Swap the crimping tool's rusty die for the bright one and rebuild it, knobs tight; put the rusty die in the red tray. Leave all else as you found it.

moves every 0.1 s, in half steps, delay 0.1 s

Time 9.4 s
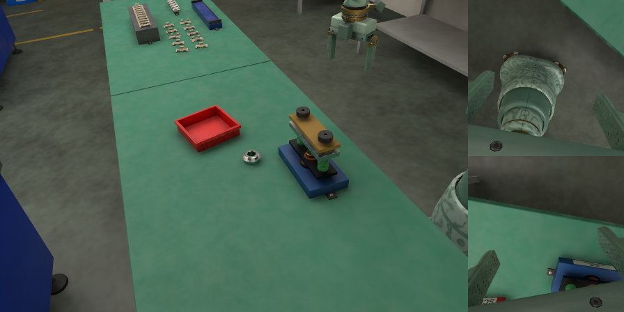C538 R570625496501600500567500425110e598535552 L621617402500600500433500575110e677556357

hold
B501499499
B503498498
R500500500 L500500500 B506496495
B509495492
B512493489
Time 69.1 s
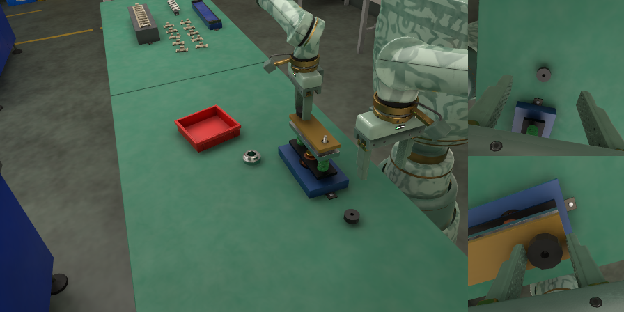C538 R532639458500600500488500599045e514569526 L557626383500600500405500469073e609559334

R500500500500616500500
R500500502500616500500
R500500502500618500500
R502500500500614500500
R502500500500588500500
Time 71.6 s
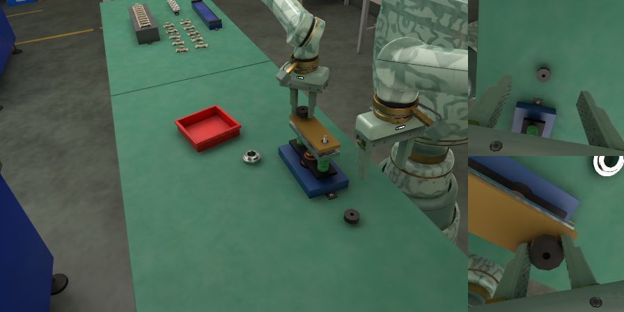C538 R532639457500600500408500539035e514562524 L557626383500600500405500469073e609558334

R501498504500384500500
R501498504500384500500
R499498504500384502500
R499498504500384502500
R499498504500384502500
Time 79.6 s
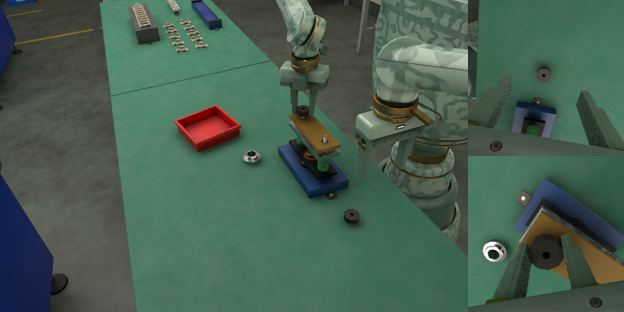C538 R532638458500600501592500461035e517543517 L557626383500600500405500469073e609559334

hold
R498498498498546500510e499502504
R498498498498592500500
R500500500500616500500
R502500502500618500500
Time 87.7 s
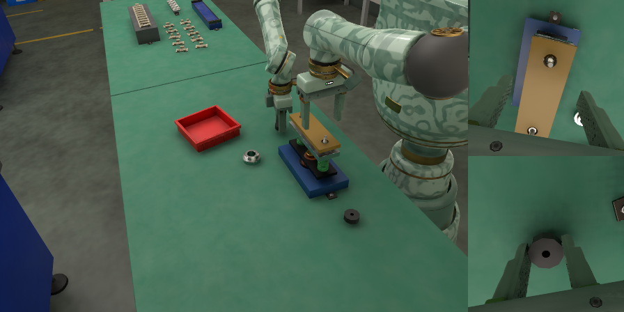C538 R521673491500600500512500401035e519575549 L538631435501600500405501469073e564564369

hold
hold
hold
R502500500500500500517 L497510514
R502498500 L493524527
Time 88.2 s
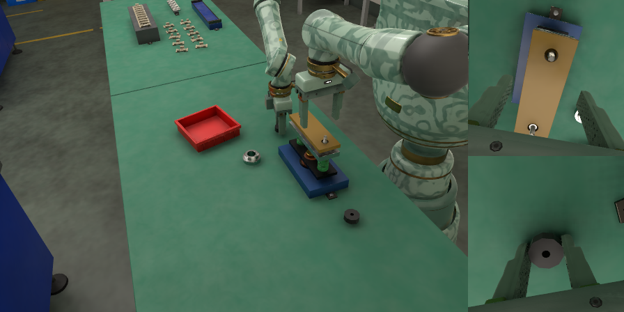C538 R521673491500600500512500401036e519575549 L538631436500600500405500469073e564564369

R500496500 L489538535
R500492500 L490542531
R500478500 L494544521
R500460500 L498544510
R499438504 L501542504
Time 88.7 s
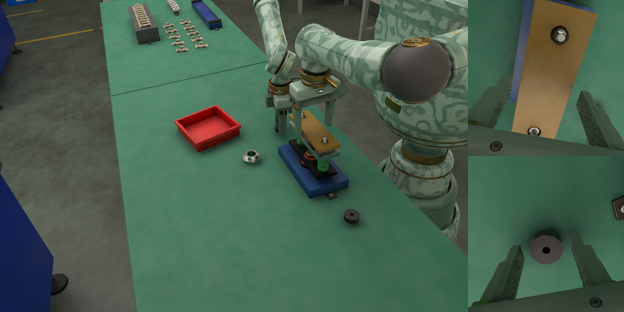C538 R521669491500600500512500401052e519573551 L535642443501600500405501469073e560572377

R498426512500504500500 L502538500
R495430524500516500500 L502526500
R493442533500526500500 L500516500
R491458533500526500500 L500510500
R493472525500520498500 L502506500500500502460
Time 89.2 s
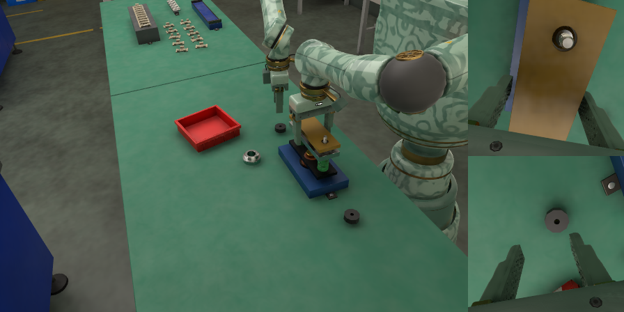C538 R519653497500600500497500400052e524564561 L535649443500600500405500469073e560576377

R495484515500512498500 L502504500500500502460
R496490507500506500500 L500502500500502500460
R499496504 L500500500500502500490
L500500500500500500490
L500500500500500500490
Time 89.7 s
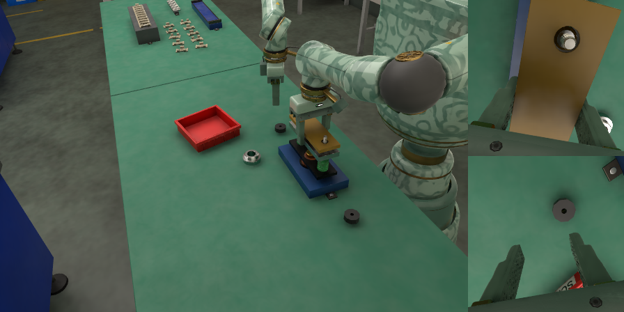C538 R518651499500600500491500400052e525563564 L535650443500600500405500470056e560576378

hold
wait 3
R500498500500542500500 L500490498
R500498500500584500500 L502478498
R502500500500606500500 L502464500
R504500501500612500500 L502454500
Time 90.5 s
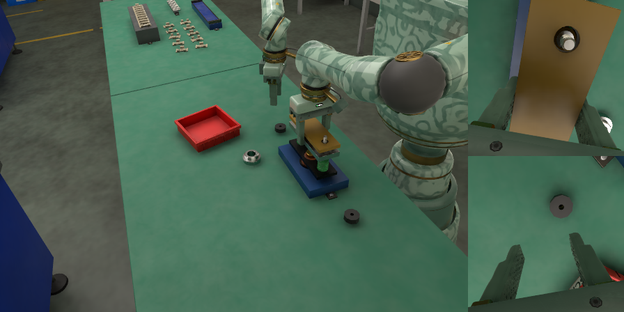C538 R518651499500600500463500407052e526565565 L535649443500600500405500470056e560576377

R504498501500612500500 L502438498
R502498500500598500500 L500430498
R502500500500562500500 L500416498
R502500500500524500500 L502410500
L503414496
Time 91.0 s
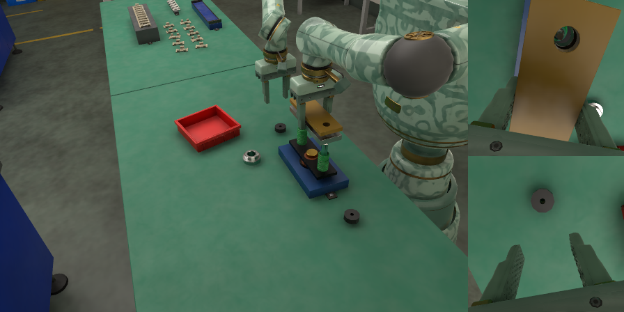C538 R518651499500600500405500468052e527570566 L535632443500600500405500470056e560564375

L505430487
L511452464
R503496496500500500520 L518472440e531492445
R507484485 L525486413e548500422
R512468472e485482481 L531492398e562496414
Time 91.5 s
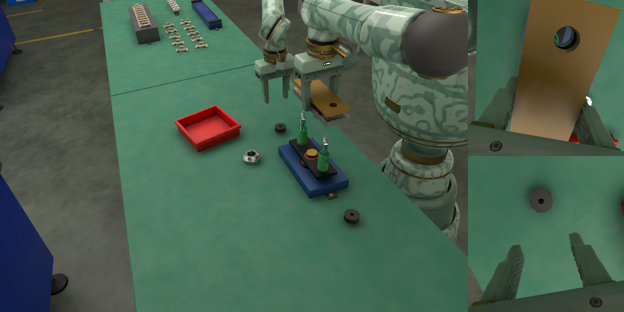C538 R518650499500600500405500468069e526569566 L538620434500600500405500470056e567558364

R518446453 L533494388e575490411
R523428435 L534492389e582492416
R527426424 L534492391e586494425
R530434420 L532492390e593494431
R532448413 L530492390e595494442
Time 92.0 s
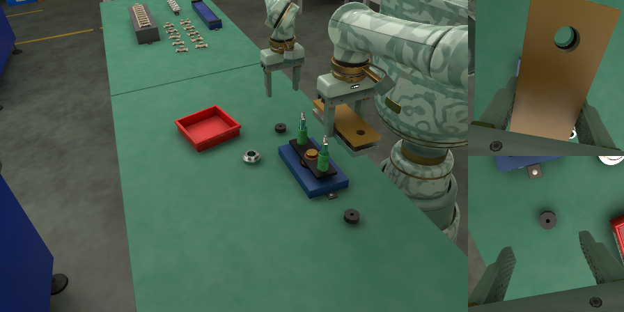C538 R523637486500600500405500468072e521563556 L545620408500600500405500470056e584558346

R534462403498500500500 L533492388e600494449
R534478399 L533496388e600498457
R536490399 L532500392e597506464
R536498401 L529510398e589512473
R533504409 L527522407e577516481
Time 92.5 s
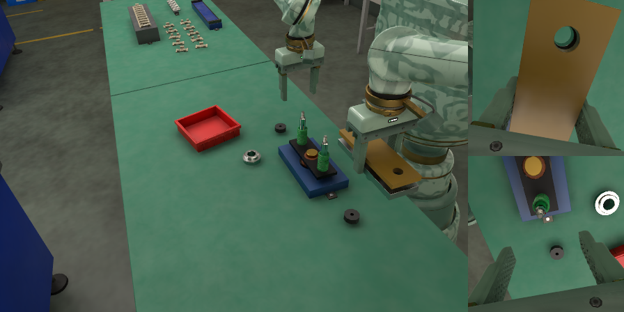C538 R531628461500600500405500468072e514559530 L554621379500600500405500470056e610558333

R525512425 L518532432e547514491
R518530451 L513546464e521518496
R509552475 L505552487e504518499
R504570491 L500550498500500500500e494516501
R502574498 L502538502
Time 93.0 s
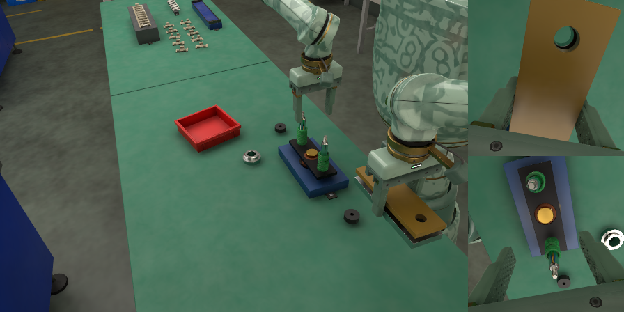C538 R537634444500600500405500468072e514564511 L558633363500600500405500470056e621563331

R500562502 L502518502
R502538502 L500500502
R502522502
R502508502
hold
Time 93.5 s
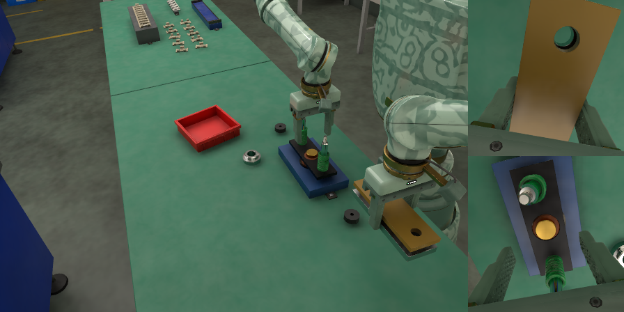C538 R537648443500600500405500468072e514573510 L558639364500600500405500470056e620565331

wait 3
L502490502
hold
R502498502
L502490502
hold
R502502502
R502522502
R502542502
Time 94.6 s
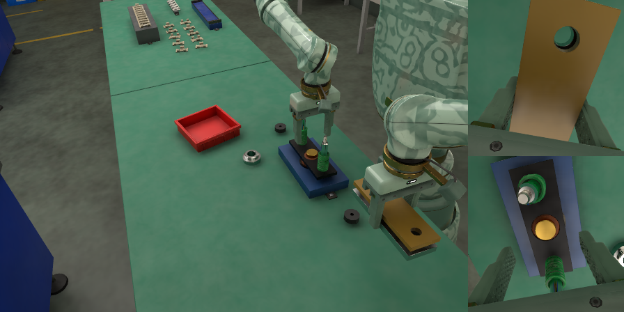C538 R537649443500600500405500468072e515574510 L558639364500600500405500470056e620565331

R504554503
R502554500
R502548500
R502536500
R502522502
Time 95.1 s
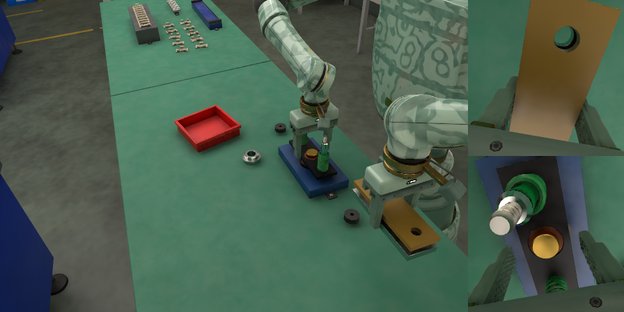C538 R537662443500600500405500468072e516582508 L558639364500600500405500470056e620565331

R502512502500500500460
R502502502500500500460
R502498502500502500460
R502500502500502500490
R502500502500500500490
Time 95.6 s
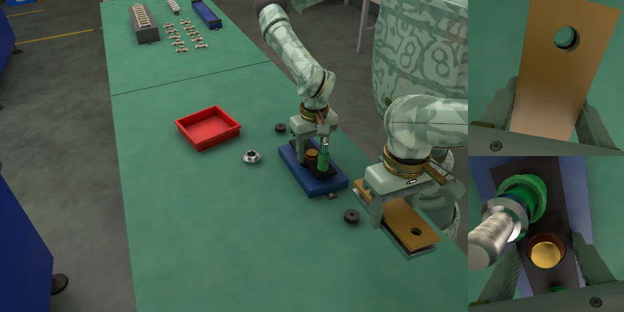C538 R537664443500600500405500469056e516583508 L558639364500600500405500470056e620565331

R502500502500500500490
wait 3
R502486502
R502474502
R502464500
R502460500
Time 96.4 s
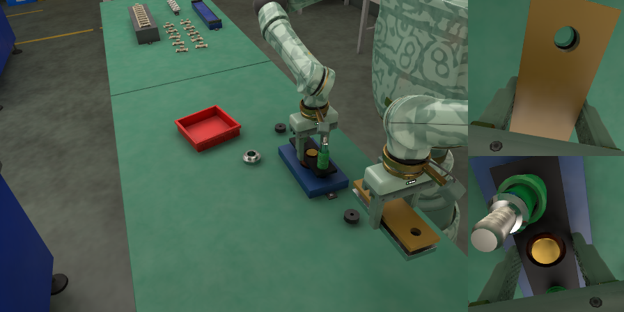C538 R537662443500600500405500469056e516582508 L558639364500600500405500470056e620565331

R502454500
R502454500
R502458500
R502462500
R502462500
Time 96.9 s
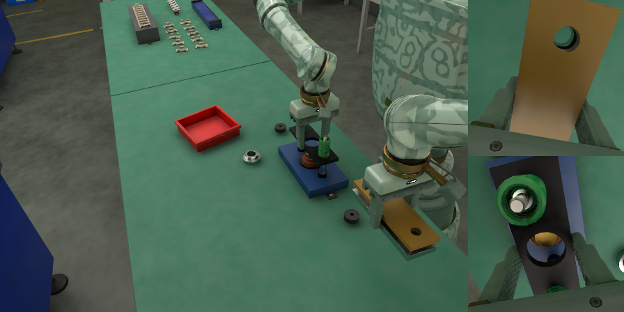C538 R537652443500600500405500469056e515576509 L558639364500600500405500470056e620565331

R502460500
R502462502
R502460502
R502454502
R502444500
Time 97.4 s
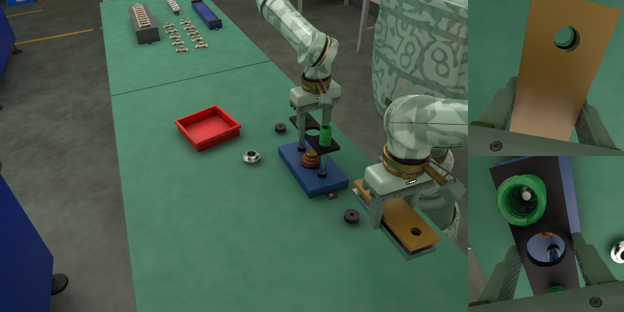C538 R537643443500600500405500469056e514570510 L558639364500600500405500470056e620565331

R502432500
R500422498
R491432492
R480454480
R460478464
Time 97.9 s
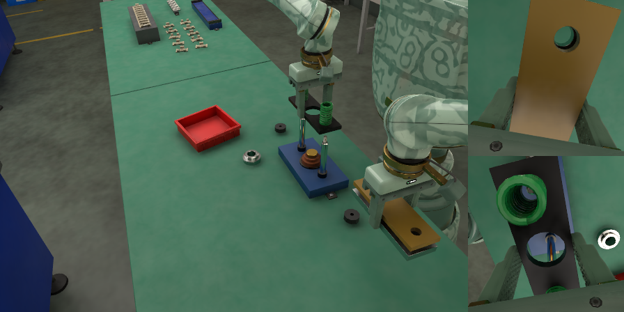C538 R536628442500600500405500469056e514560511 L558639364500600500405500470056e620565331

R443490448
R435496438
R433500438
R436510440
R443524448
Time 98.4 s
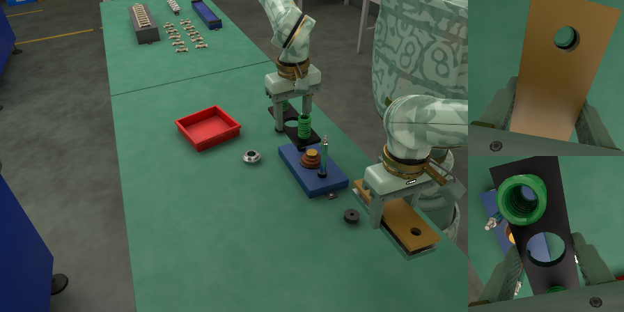C538 R520627427501600501405501469056e517560500 L558639364500600500405500470056e620565331

R458546463
R470570476
R486594489
R496606497500500502500
R502610502
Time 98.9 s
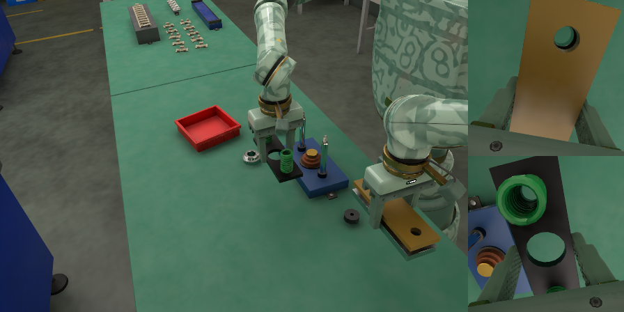C538 R512646419501600500405501469056e520570490 L558639364500600500405500470056e620565331

R503610505
R503598505
R503576505
R504548503
R504528503
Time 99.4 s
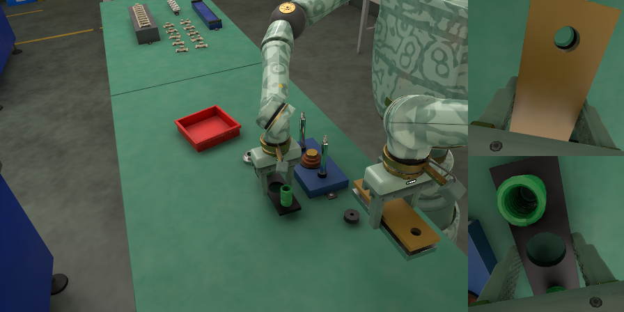C538 R512672420501600500405501469056e526588485 L558639364500600500405500470056e620565331

R502516502
R504512503
R502504502
R502500500
hold
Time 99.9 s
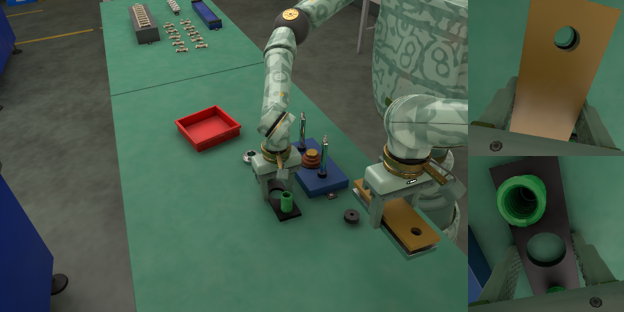C538 R512675420500600500405500469056e527590484 L558639364500600500405500470056e620565331

hold
R502504500500500500516
R502502500
R502498500
R500492502
R502476502
R502458502
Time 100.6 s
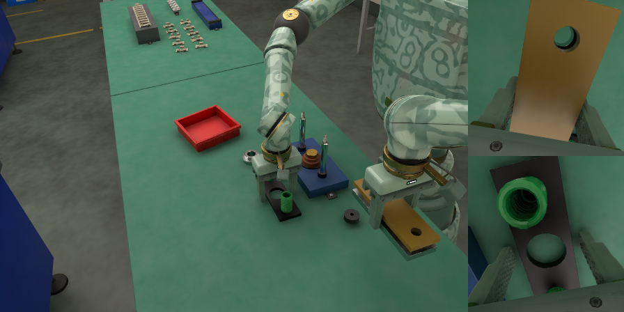C538 R512674420500600500405500469072e527589485 L558639364500600500405500470056e620565331

R502432502e480464516
R502412502
R505412507
R510426512500500500500
R521448527
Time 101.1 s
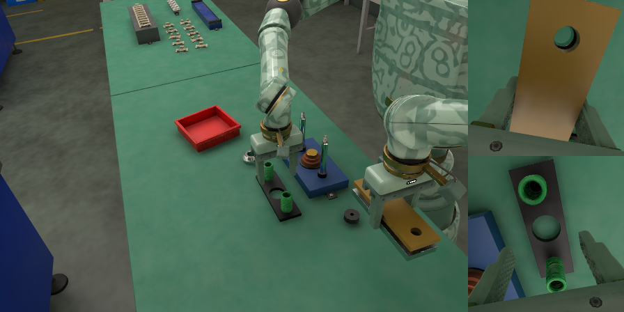C538 R512657420500600500405500469072e522580489 L558639364500600500405500470056e620565331

R532466543
R547482562
R557492573500500500475
R571500575
R575504566
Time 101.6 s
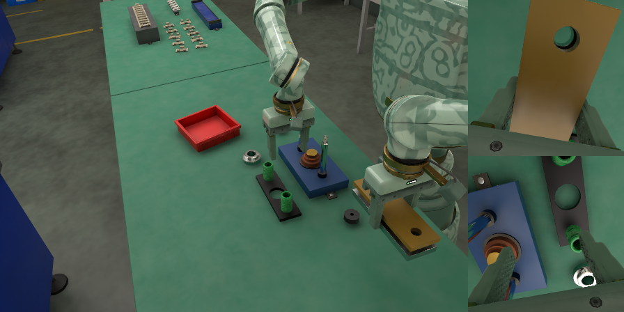C538 R521649432499600500405499469067e516573502 L558639364500600500405500470056e620565331

R568508548
R553510531
R535508517
R523504509
R511502504
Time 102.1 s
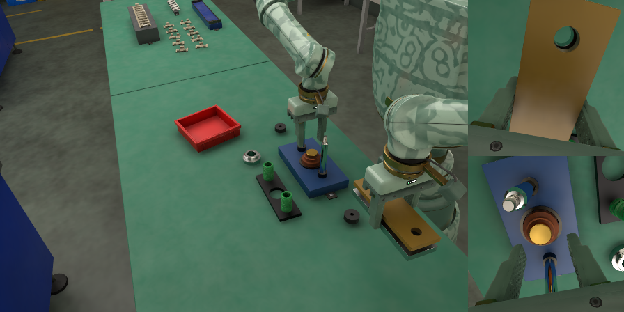C538 R536651443500600500405499469047e515574509 L558639364500600500405500470056e620565331

hold
hold
hold
R502512502
R502526500500498500500
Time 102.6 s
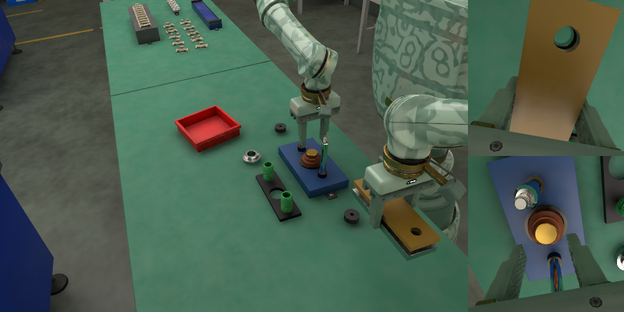C538 R537652443500600500405500469047e515575509 L558639364500600500405500470056e620565331

R502532500
R502530500
R502528502
R502524502
R502516502
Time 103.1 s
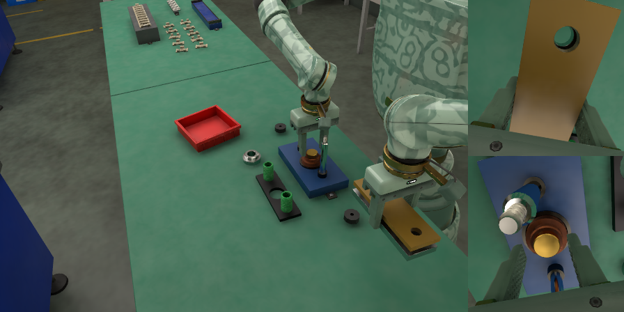C538 R537660443500600500405500468047e516580508 L558639364500600500405500470056e620565331

R502510502500500500460
R500504502500500500460
R500500500500502500461
hold
hold
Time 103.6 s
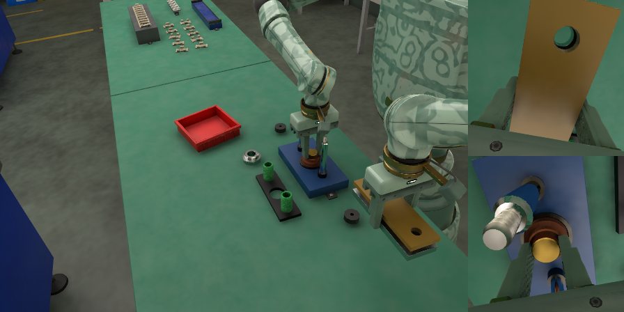C538 R537662443500600501405500469029e516581507 L558639364500600500405500470056e620565331

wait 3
R502480502
R502460502
R502444500
R500440500
R492450498
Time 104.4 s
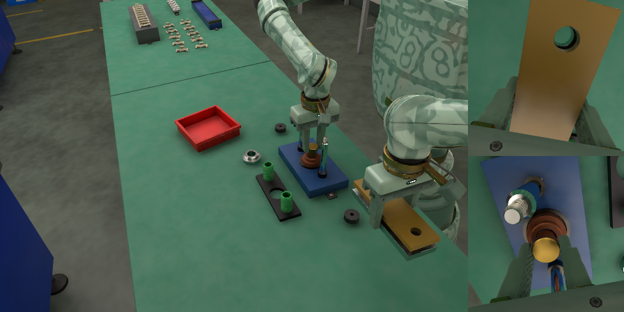C538 R537654443500600500405500469029e515574508 L558639364500600500405500470056e620565331

R478466496
R454482487
R430492482
R416498491
R411498509
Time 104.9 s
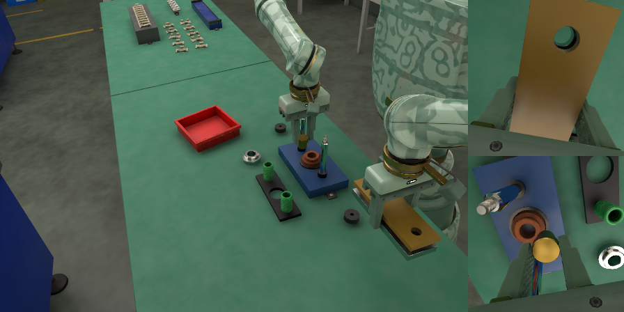C538 R526648440501600501405501469029e515571509 L558639364500600500405500470056e620565331

R411500535e495504538
R415502556
R419504567
R425506567
R444514554
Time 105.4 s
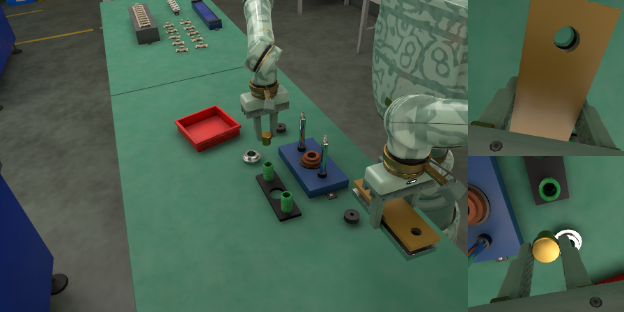C538 R503649451501600500405501469029e513571521 L558639364500600500405500470056e620565331

R464524536
R482536519
R495540507
R500532502
R502518500
